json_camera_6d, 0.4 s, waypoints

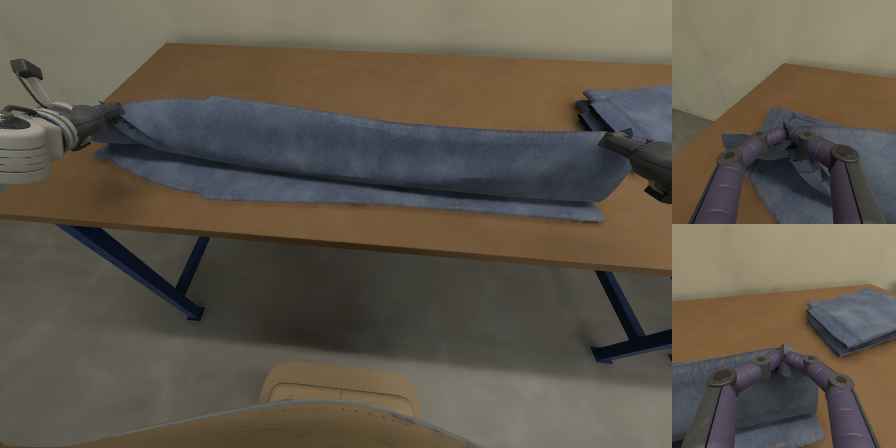R 445 -129 419, 25 -54 80, 95 27 -12, 0, tips 0 -9 143, 0 7 143. L -442 -216 514, -23 -54 81, 96 -25 11, 0, tips 0 11 145, 0 -5 144. Base. Head 6 54. Camera 1210, 0 -58 -81
{"right": {"position": [0.445, -0.129, 0.419], "rotation": [0.155, -0.797, -0.584, 0.954, 0.274, -0.119], "gripper": 0.000, "thumb": [0.000, -0.009, 0.143], "index": [0.000, 0.007, 0.143]}, "left": {"position": [-0.442, -0.216, 0.514], "rotation": [-0.144, -0.803, -0.579, 0.963, -0.248, 0.105], "gripper": 0.000, "thumb": [0.000, 0.011, 0.145], "index": [0.000, -0.005, 0.144]}, "base": [0.000, 0.000, 0.000], "head": [0.098, 0.949]}

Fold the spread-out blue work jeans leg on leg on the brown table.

{"right": {"position": [0.449, -0.176, 0.401], "rotation": [0.176, -0.750, -0.638, 0.949, 0.301, -0.092], "gripper": 0.000, "thumb": [0.000, 0.017, 0.127], "index": [0.000, -0.029, 0.116]}, "left": {"position": [-0.441, -0.248, 0.501], "rotation": [-0.170, -0.756, -0.632, 0.957, -0.279, 0.076], "gripper": 0.000, "thumb": [0.000, -0.018, 0.127], "index": [0.000, 0.030, 0.118]}, "base": [0.000, 0.000, 0.000], "head": [0.098, 0.948]}
